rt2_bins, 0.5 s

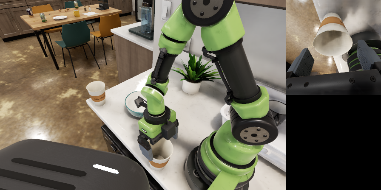R 149 103 126, -21 0 -98, 0 -100 0, 94. Camera -6 311 531, 56 -51 -65, -67 -74 0

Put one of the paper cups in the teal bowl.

0 126 128 112 128 128 128 0
